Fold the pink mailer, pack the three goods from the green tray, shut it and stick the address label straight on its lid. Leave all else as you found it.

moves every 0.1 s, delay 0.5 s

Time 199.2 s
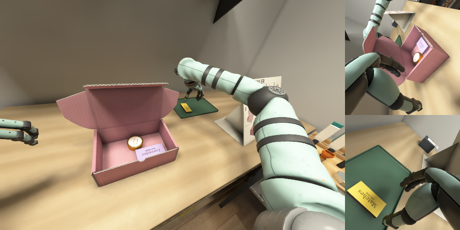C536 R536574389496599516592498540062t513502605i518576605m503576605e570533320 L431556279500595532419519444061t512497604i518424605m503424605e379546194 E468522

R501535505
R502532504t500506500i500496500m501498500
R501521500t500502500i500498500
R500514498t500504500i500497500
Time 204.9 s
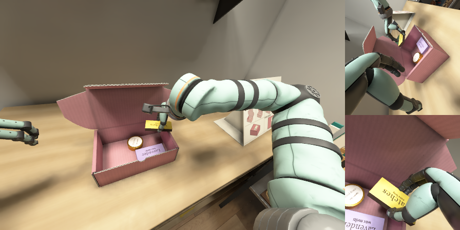C536 R496567320480598500485497599035t513515604i517562605m504562605e584526313 L431556279500595532419519444061t512497604i518424605m503424605e379546194 E468522

R493533482
R500534488
R502530492
R502526495500500501500
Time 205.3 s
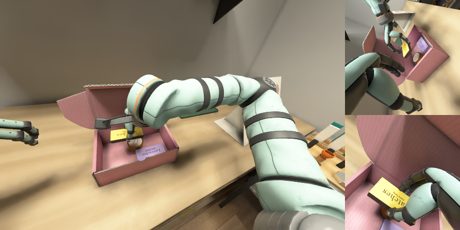C536 R474569308481598495460497592035t513515604i517562605m504562605e562527320 L431556279500595532419519444061t512497604i518424605m503424605e380546194 E468522

R502521497
R501515498
R501507499
R501501500
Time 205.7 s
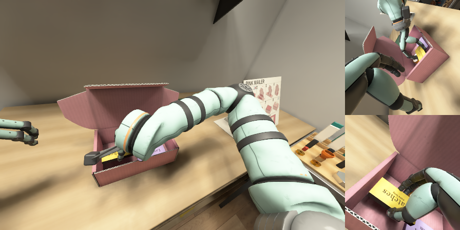C536 R471584301480598493457497590035t513515604i517562605m504562605e553534322 L431556279500595532419519444061t512497604i518424605m503424605e380546194 E468522

hold
hold
hold
hold
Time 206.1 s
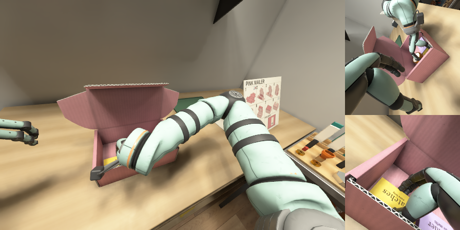C536 R471593300480598493457497590035t513515604i517562605m504562605e551541324 L431556279500595532419519444061t512497604i518424605m503424605e380546194 E468522

hold
R501499500
hold
R501498500
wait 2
Rt502513498i500491499m500496499
Rt500501500i500499500m500499500
Rt500499500i500501500m500501500
Rt500499500i500502500m500502500
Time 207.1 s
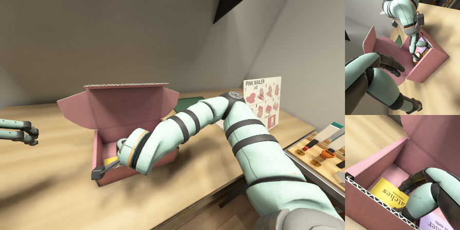C536 R471593300480598493457497590035t513515604i517562605m504562605e551541324 L431556279500595532419519444061t512497604i518424605m503424605e380546194 E468522

Rt500499500i500502500m500503500
Rt500498500i500503500m500503500
Rt500496500i500504500m500504500
Rt500497500
hold
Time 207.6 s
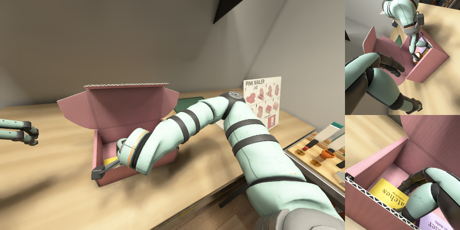C536 R471593300480598493457497590038t513513605i518563606m504563605e552541324 L431556279500595532419519444061t512497604i518424605m503424605e380546194 E468522

hold
R501490500t500501500
R500474500
R502460503500499500500
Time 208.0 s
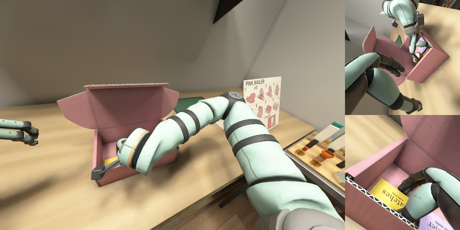C536 R471593300480598493457497590045t513510605i518567606m504567605e552541324 L431556279500595532419519444061t512497604i518424605m503424605e380546194 E468522

R505452508
R510456512502496499500t500499500i500502500m500501500
R517467513505489498500
R522479512507481497500t500497500i500503500m500503500
R525490511509474496500
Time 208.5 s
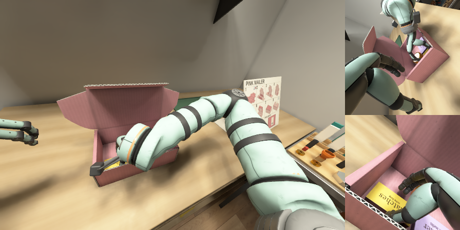C536 R471588301480598493457497590046t513510605i518568606m504569605e552538323 L431556279500595532419519444061t512497604i518424605m503424605e380546194 E468522

R525496510511471495500t500496500i500503500m500503500
R525497508512470495500m500502500
R524497508512470495500t500496500i500503500m500503500
R524497508512470495500
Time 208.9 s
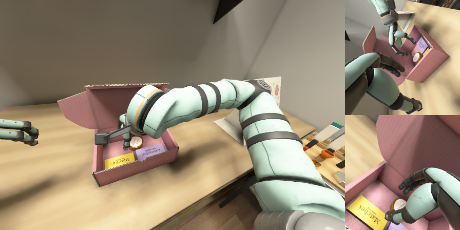C536 R475570306482598495449495586047t513510605i518569606m504569605e563529321 L431556279500595532419519444061t512497604i518424605m503424605e380546194 E468522

R525497508511470495500t500497500i500504500m500504500
R525497509511469494500
R519497507509476496500t500498500
R509498503504489498500
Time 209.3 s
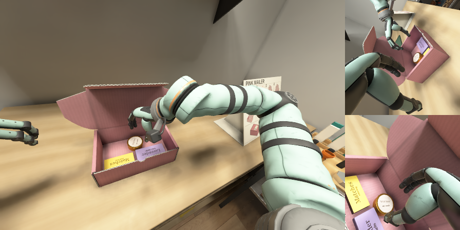C536 R486568311488599505418487556054t513506605i518572606m504572605e582533317 L431556279500595532419519444061t512497604i518424605m503424605e379546194 E468522

hold
hold
hold
hold
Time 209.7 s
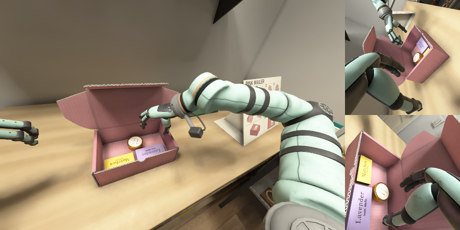C536 R496567315490598518401488510061t513503605i518576606m504576605e597534308 L431556279500595532419519444061t512497604i518424605m503424605e379546194 E468522

R501499498
hold
hold
R500499499
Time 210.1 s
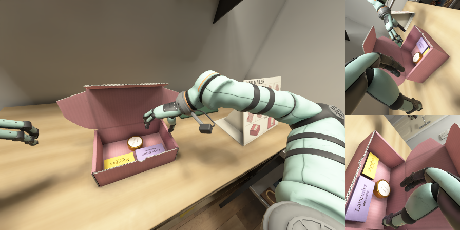C536 R498567317490597520401490500063t513502605i518577606m503577605e599533306 L431556279500595532419519444061t512497604i518424605m503424605e379546194 E468522

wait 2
L500499498
L497499497 B500498499
L494498495 B499495497
L492498494500499500500 B499493495
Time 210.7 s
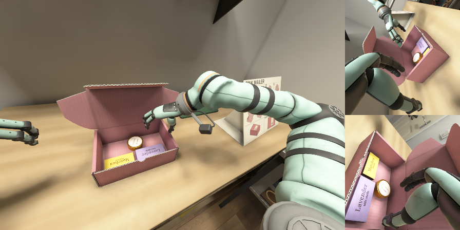C536 R498567316490597520401490500063t513502605i518577606m503577605e599533306 L431556279500595532419519444061t512497604i518424605m503424605e379546194 E468522

L491498492 B499491494
L488498491500498500500 B499489494
L485499490 B499487493
L483499488500498500500 B498486492
L483499487 B498485491
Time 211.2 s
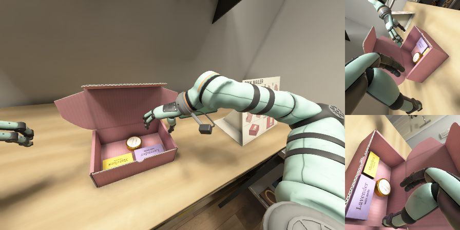C536 R499567316490597520401490500063t513502605i518577606m503577605e599533307 L429556277500595532419519444061t512497604i518424605m503424605e379546192 E468522

L483498486500498500500 B498485491
L483498487 B498485491
L483499488499498501500 B498486491
L484499488 B499487492
